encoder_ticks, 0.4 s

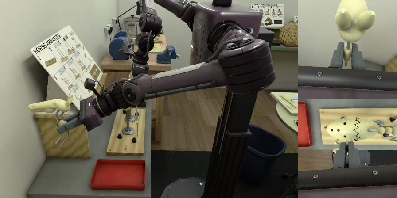R joints 119 12 -112 119 -66 3 14, 399 -5 251, 24 1 -97, 1 -100 -1, 4. L joints 121 72 -144 117 -8 -46 -66, 611 352 294, 89 17 -42, 19 -98 0, 14. Torso joints 893. Base. Camera 390 921 705, -6 -87 -49, -100 6 2
3398,2189,773,3404,1295,2085,2212,4,3426,2871,410,3377,1958,1524,1294,14,893,0,0,2048

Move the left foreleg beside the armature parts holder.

3404,2308,771,3452,1278,2213,2189,0,3424,2869,409,3377,1962,1521,1293,0,895,0,0,2048
